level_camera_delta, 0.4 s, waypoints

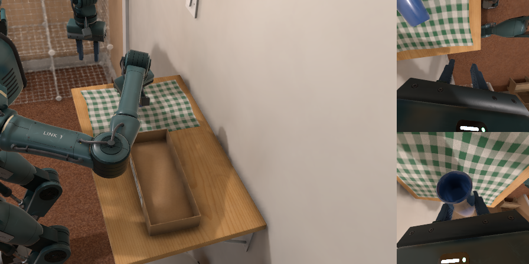R -124 799 1023, -13 88 45, -78 19 -60, 44. L -278 753 1147, 0 100 0, -100 0 -1, 38. Base. Camera 879, 7 67 74, 99 -11 0

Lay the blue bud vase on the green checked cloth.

R485530515511518524486 L480520515500476500492 B500500500
